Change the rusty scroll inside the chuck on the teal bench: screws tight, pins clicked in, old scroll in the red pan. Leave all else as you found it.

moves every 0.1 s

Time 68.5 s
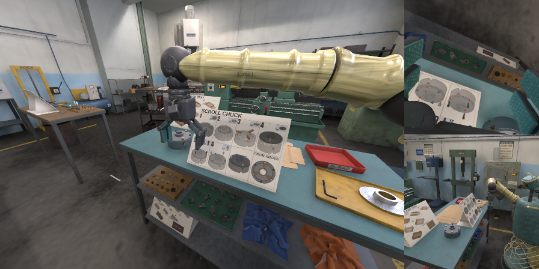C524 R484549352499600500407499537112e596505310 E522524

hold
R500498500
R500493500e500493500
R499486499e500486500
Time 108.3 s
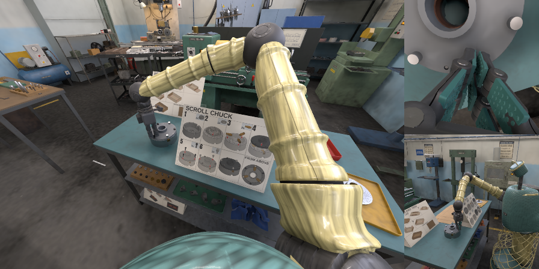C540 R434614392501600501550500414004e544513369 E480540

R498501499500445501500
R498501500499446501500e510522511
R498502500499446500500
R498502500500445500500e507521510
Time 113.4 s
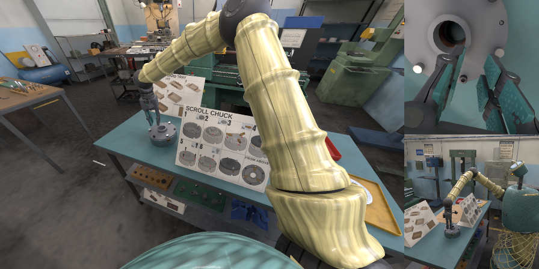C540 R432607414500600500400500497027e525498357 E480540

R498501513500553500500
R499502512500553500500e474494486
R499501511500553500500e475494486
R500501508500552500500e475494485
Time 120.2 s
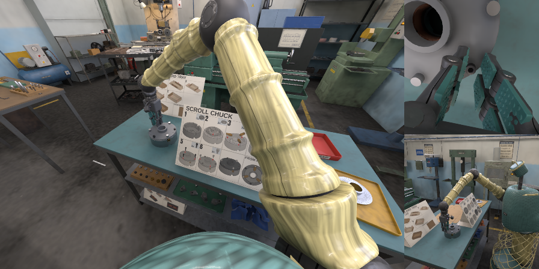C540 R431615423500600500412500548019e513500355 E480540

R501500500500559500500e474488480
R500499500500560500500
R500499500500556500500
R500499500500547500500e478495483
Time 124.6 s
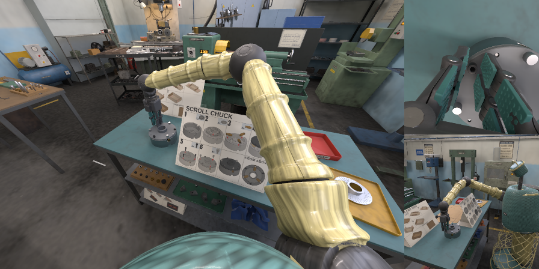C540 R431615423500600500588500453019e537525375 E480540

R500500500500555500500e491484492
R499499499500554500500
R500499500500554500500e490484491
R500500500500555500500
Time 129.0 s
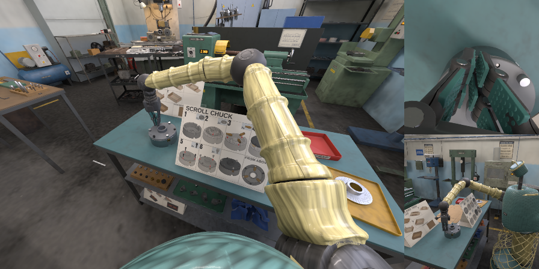C540 R432614423501600500600499506005e539529376 E480540

R498500500500449501500
R499500500500456500500e505513505
R499500500500469500500
R499500500500486501500
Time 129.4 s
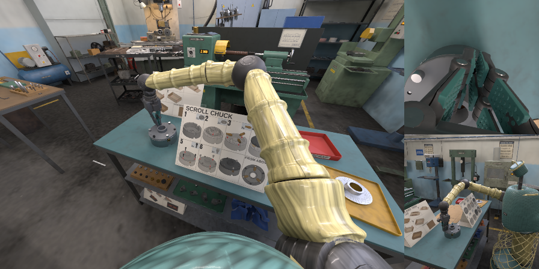C540 R432614423501600500577499564005e541534379 E480540

R498500500500496501500
hold
hold
R499500500500500500500
hold
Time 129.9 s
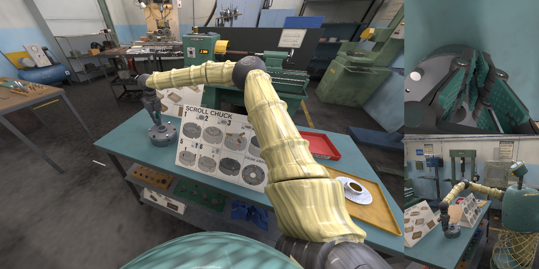C540 R432614423500600500574500568005e541534379 E480540

hold
hold
R500500500500500500500
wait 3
R499500500500517500513
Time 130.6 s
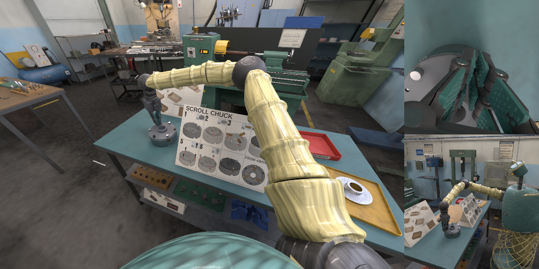C540 R432614423500600500573500568005e541534379 E480540

R498499500500533500500
R498500499500544500500e488473489
R499500499500550500500e481460482
R500498499501553500500
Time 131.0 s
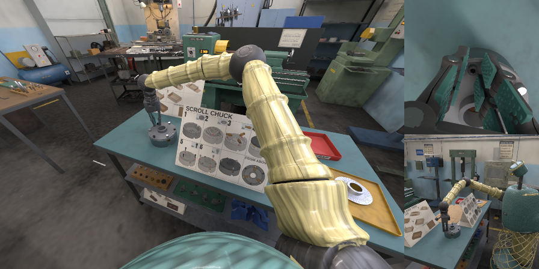C540 R431615423500600500599500514019e536524374 E480540

R500498500500554500500
R501500501500555500500
R500500501500556500500e487483489
R499499499500557500500
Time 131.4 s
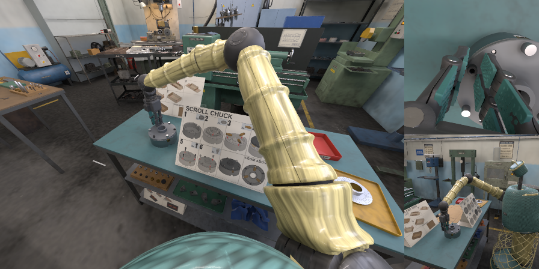C540 R431614423500600500577500437019e530515369 E480540

R500499499500557500500
R500499500500557500500e484483486
R500500499500556500500
R500500500500557500500
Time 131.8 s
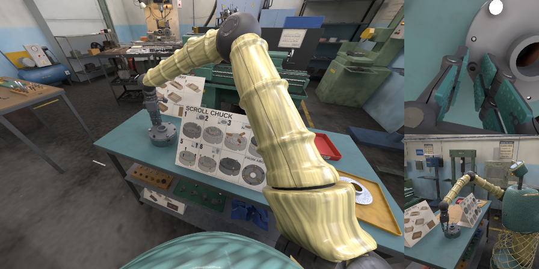C540 R431614423500600500503500400019e523507363 E480540

R500499500500558500500e479484484
R500499499500560500500
R500500499500559500500
R500500500499560500500
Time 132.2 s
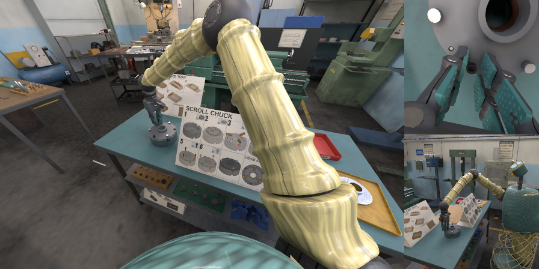C540 R431614423500600501433500426019e513500355 E480540

R500499500500559500500e474490481
R501500500500557499500
R501500500500552500500e478494485
R499499500500546500500e483495488
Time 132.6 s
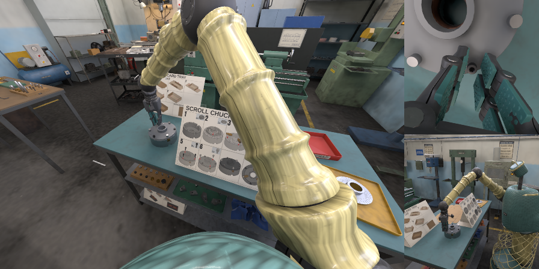C540 R431614423500600500400500503019e503496347 E480540

R500500500500548500500
R501500500500554500500
R500499499500559500500e471498479
R500499500500559500500
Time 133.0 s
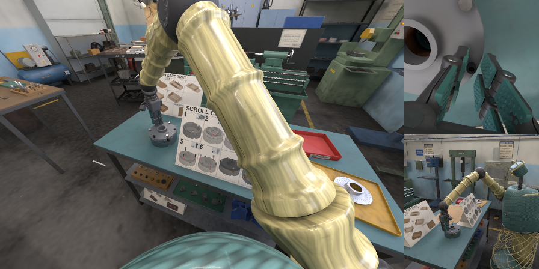C540 R431614423500600500438500579019e493495339 E480540

R500500500500554500500e480501487
R500500500500544500488e492501495
R500500500500518500500e504500503
R501500500500488500500
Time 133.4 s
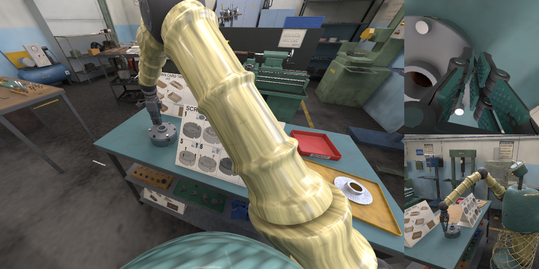C540 R431614423500600500493500600006e488495336 E480540

R500499501500463500500
R500499500500448500500e528501520
R500499500500442500500
R500499500500440500500
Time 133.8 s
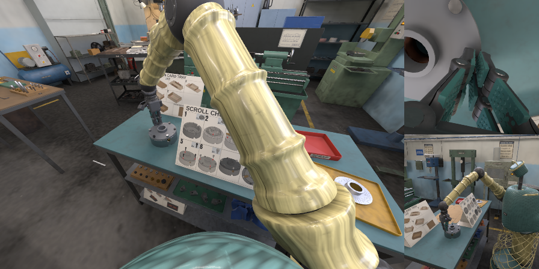C540 R431614423500600500432500573005e498495343 E480540

R499499500500439500500e533507524
R499499500500440501500
R499499500499440501500
R499499500500441501500
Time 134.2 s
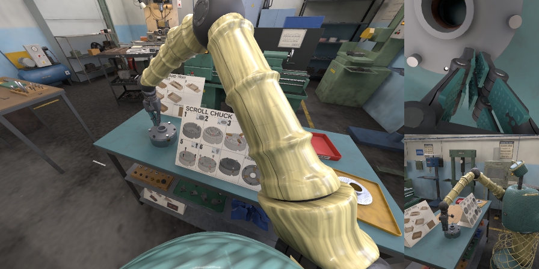C540 R431614423501600500400501492005e510499353 E480540

R499499500500441501500e528515521
R499499500500441501500
R499499500500441500500
R499499500500442500500e522518518
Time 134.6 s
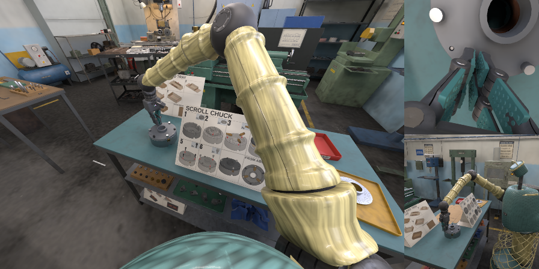C540 R431614423500600501435501424005e521505361 E480540

R499499500499443500500
R499499500499444501500
R499499500500443501500e519519515
R499499500500443501500
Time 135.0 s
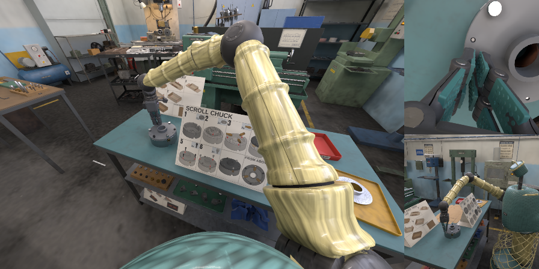C540 R432614423501600500525500403006e529513368 E480540

R499499500500443501500
R498500500500445501500e513518511
R498499500500446500500
R498499500500446500500e511519510
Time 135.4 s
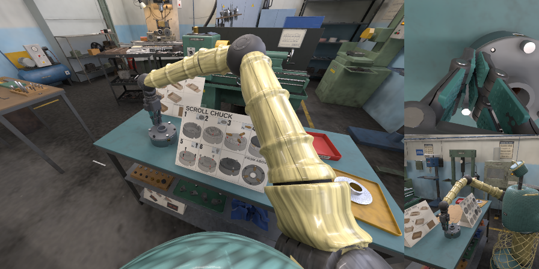C540 R432614423500600500583500444006e534520372 E480540

R499500500500445501500
R499500500500446501500
R499500500500447501500e508515507
R498500500500451500500
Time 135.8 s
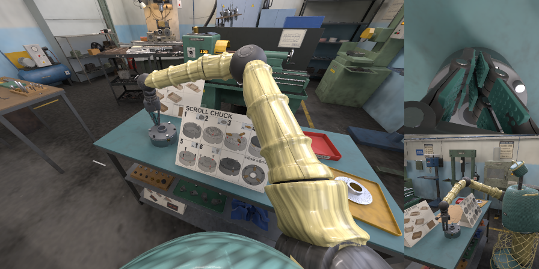C540 R432614423500600500595500532006e539527376 E480540

R498500500500460500513e505513505
R498500500500484501500
R499501500500514501500
R500500499500537500500e493483493
